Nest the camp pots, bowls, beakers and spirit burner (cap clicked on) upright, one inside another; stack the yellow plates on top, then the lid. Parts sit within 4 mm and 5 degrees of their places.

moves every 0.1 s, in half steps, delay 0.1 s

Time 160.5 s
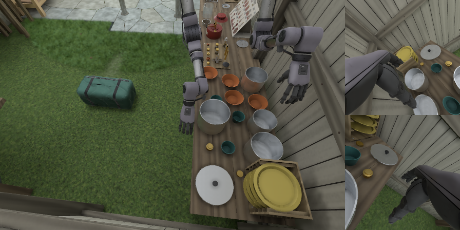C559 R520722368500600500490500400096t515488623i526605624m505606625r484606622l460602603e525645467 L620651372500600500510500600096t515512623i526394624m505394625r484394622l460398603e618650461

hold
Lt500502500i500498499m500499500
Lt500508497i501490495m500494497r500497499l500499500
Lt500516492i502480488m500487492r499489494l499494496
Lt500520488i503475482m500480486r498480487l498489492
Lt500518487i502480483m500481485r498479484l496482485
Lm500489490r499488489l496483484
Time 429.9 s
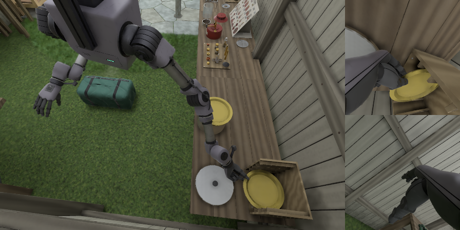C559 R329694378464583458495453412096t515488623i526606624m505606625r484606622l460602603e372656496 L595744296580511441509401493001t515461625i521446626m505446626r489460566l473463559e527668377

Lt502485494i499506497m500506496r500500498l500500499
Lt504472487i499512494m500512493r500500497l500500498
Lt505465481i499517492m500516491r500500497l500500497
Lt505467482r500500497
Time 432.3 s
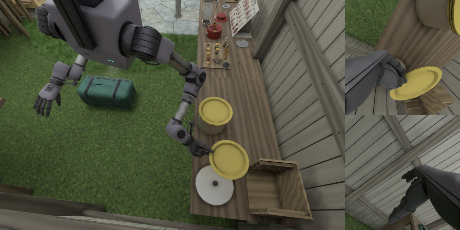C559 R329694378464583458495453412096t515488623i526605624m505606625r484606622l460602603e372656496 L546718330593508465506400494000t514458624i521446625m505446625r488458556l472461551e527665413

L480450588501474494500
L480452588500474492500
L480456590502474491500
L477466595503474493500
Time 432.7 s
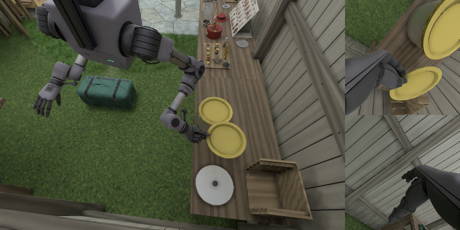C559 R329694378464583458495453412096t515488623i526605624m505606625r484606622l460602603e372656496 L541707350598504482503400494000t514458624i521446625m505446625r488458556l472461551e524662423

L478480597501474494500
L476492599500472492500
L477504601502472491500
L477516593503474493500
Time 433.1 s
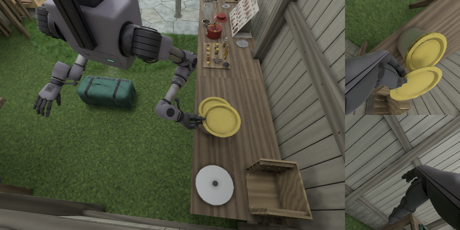C559 R329694378464583458495453412096t515488623i526605624m505606625r484606622l460602603e372656496 L536705371600500501500400493000t514458624i521446625m505446625r488458556l472461551e513661437

L480524588501474494500
L486522566501480496500
L491518545502488498500
L497510523500494498500
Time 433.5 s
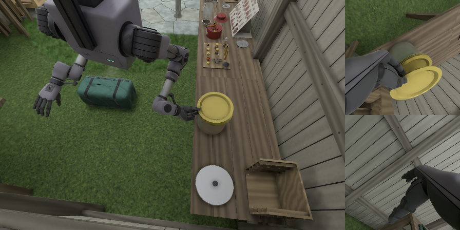C559 R329694378464583458495453412096t515488623i526605624m505606625r484606622l460602603e372656496 L533709386599497515498400492000t514458624i521446625m505446625r488458556l472461551e504660445

L498504509500496498500
hold
L500500500
hold
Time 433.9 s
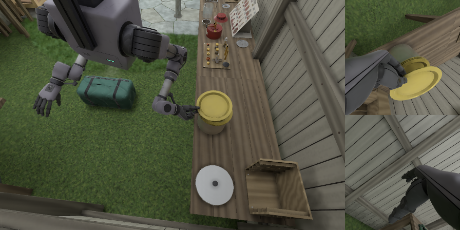C559 R329694378464583458495453412096t515488623i526605624m505606625r484606622l460602603e372656496 L533710387598497517498400492000t514458624i521446625m505446625r488458556l472461551e503660445

Lt507468483i499518492r500499500l500499500
hold
L500498498497500505500
L502494498494500511500
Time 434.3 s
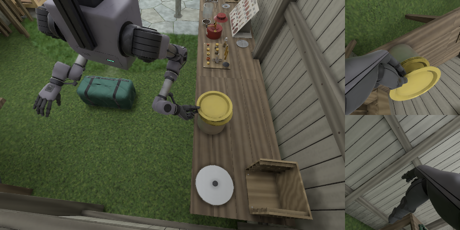C559 R329694378464583458495453412096t515488623i526605624m505606625r484606622l460602603e372656496 L533710387599498517499400493000t515459624i521447625m505447624r488457556l472460551e504659445

L502492500493500514500
L502492500493500514500
L502500498493500514500
L502510498494500511500
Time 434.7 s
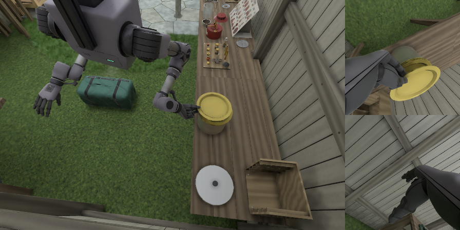C559 R329694378464583458495453412096t515488623i526605624m505606625r484606622l460602603e372656496 L533709387598509517510401498000t515459624i521447625m505447624r488457556l472460551e509655447

L502528500495500507500
L500542500
L498540500
L498530500t504475488i499514494m500512494
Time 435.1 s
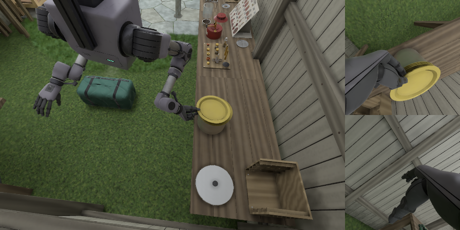C559 R329694378464583458495453412096t515488623i526605624m505606625r484606622l460602603e372656496 L533716387598513516513401500000t515459624i521447625m505447624r488457556l472460551e509656446

L500518500t501491497i500505498m500504498
Lt500501500i500499500m500499500
hold
Li500499500m500499500
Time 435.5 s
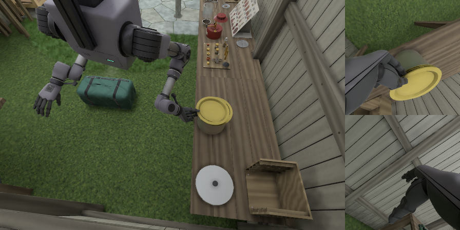C559 R329694378464583458495453412096t515488623i526605624m505606625r484606622l460602603e372656496 L533719387598513516513401500001t515461624i521445625m505445625r488457556l472460551e508657446

Lt500500499i500499500m500499500
Lt500502500i500497500m500497500
Lt500507500i501493500m500493500r500501503l500501502
Lt500507500r500501505l501502505
Lt500505500r500501505l501502506
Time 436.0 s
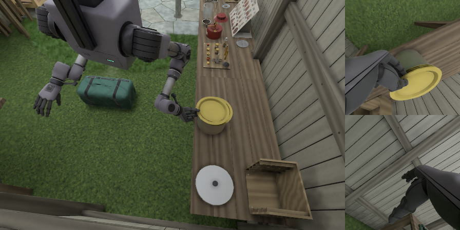C559 R329694378464583458495453412096t515488623i526606624m505606625r484606622l460602603e372656496 L533718387598513516513401500013t515467624i522439625m505439625r488458559l473461553e508657446

Lr500501505l500501505
Lr500501504l500500504
L498500500r500501504l500500502
L483500497
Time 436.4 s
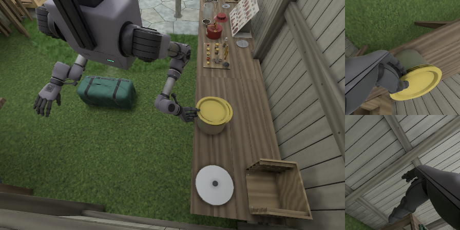C559 R329694378464583458495453412096t515488623i526605624m505606625r484606622l460602603e372656496 L533718387598513516513401500016t515469624i522438625m505438625r489459565l473462559e508657446

L466502495r500501501
L466514495
L481524498
L502522500
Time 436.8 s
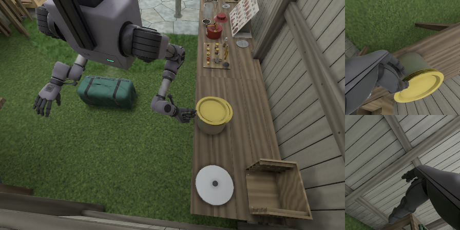C559 R329694378464583458495453412096t515488623i526605624m505606625r484606622l460602603e372656496 L527721386598513516513401500016t515469624i522438625m505438625r489460566l473462559e499661446

L515514503
L523508503
L523506503
L519510504
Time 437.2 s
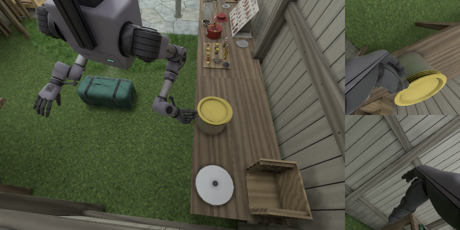C559 R329694378464583458495453412096t515488623i526606624m505606625r484606622l460602603e372656496 L531723387598513516513401500016t515469624i522438625m505438625r489460566l473462559e504660445

L513514503
L509510502
hold
L500500500
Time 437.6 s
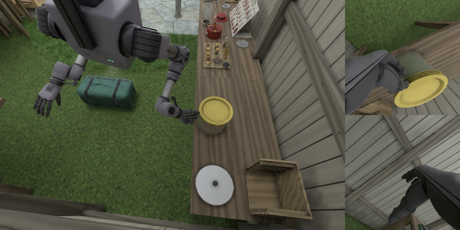C559 R329694378464583458495453412096t515488623i526606624m505606625r484606622l460602603e372656496 L533725387598513516513401500016t515469624i522438625m505438625r489460566l473462559e506659444

hold
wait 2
L487488497
L476470495t500502500i500498500m500498500
L479446496t500506500i501494500m500494500
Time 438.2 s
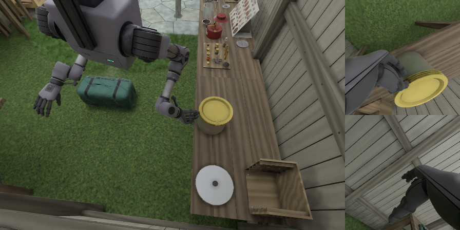C559 R329694378464583458495453412096t515488623i526605624m505606625r484606622l460602603e372656496 L531723387598513516513401500016t515469624i522437625m505438625r489460566l473462559e503660445

L492426500t500509500i501491500m500491500
L500412500t500511500i501490500m500489500
L502410500t500510500i501491500m500490500
L500412500
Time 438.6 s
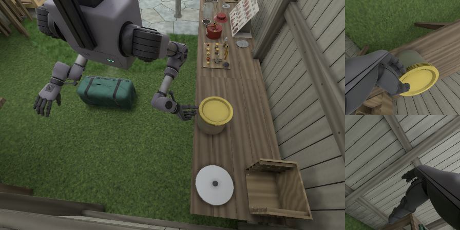C559 R329694378464583458495453412096t515488623i526606624m505606625r484606622l460602603e372656496 L529708386598513516514401500037t515479624i523427625m505427625r489460566l473462559e506655448

L500418500
L502436500
L502456500
L500478500
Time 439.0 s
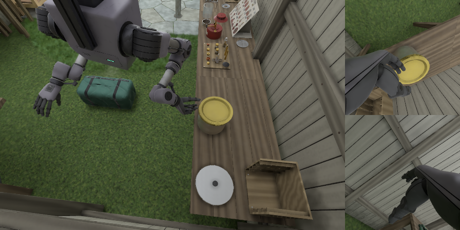C559 R329694378464583458495453412096t515488623i526606624m505606625r484606622l460602603e372656496 L529692386598513516514401500046t515484624i523423625m505422625r489460566l473462559e510651449

L500494500
hold
hold
B500501501
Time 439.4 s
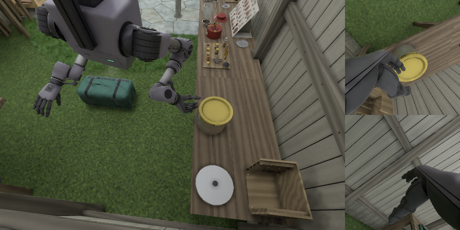C559 R329694378464583458495453412096t515488623i526605624m505606625r484606622l460602603e372656496 L530691386598513516513401500046t515484624i523423625m505422625r489460566l473462559e510652449

B498504508
B494510521
L502500502 B490517536
B487523550
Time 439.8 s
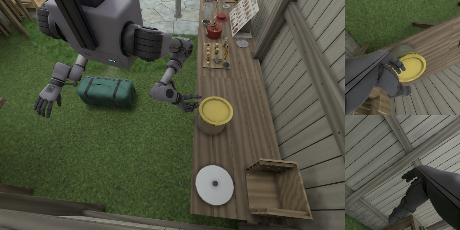C559 R333694375465583457498453412096t515488623i526605624m505606625r484606622l460602603e372656493 L533691391597513520513401501046t515484624i523423625m505422625r489460566l473462559e513652454

B484528560
B481533569
B479535574
B479534574
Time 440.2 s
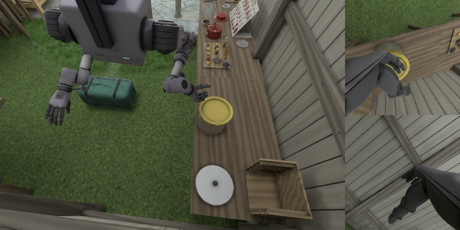C559 R357694362474583451514453413096t515488623i526605624m505606625r484606622l460602603e373656485 L551691414592513537513401503046t515484624i523423625m505422625r489460566l473462559e519651473

B479533573
B482530565
B485527557
B488522547
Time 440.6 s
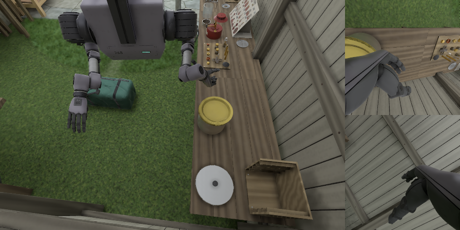C559 R385694353484583447532453417096t515488623i526606624m505606625r484606622l460602603e376656477 L564691443582513555512401505046t515484624i523423625m505422625r489460566l473462559e521651494

B491515533
B495507517
hold
hold
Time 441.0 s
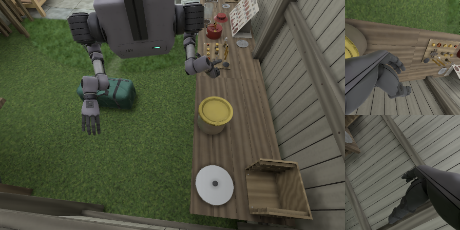C559 R397694351489583446538453420096t515488623i526606624m505606625r484606622l460602603e377656474 L568691456577513562511401506046t515484624i523423625m505422625r489460566l473462559e521651501

hold
hold
hold
L499500496
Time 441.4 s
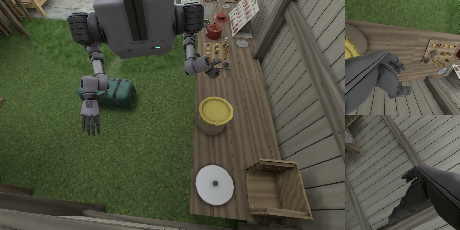C559 R396694351489583446538453420096t515488623i526605624m505606625r484606622l460602603e377656474 L568691455578513562511401506046t515484624i523423625m505422625r489460566l473462559e520652501

L500504482492500500500
L502508461484498499500
L507512437475496499500
L511516418469496498500
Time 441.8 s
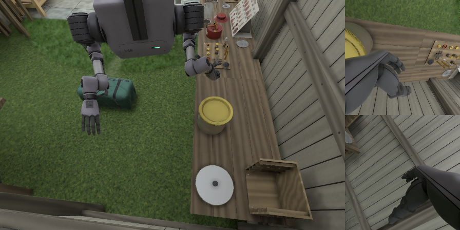C559 R396694351489583446538453420096t515488623i526605624m505606625r484606622l460602603e377656474 L568693448577519561511402517046t515484624i523423625m505422625r489460566l473462559e521657496

L513518409463496498500
L513518409461496498500
L514518411463498498500
L513520409463498498500
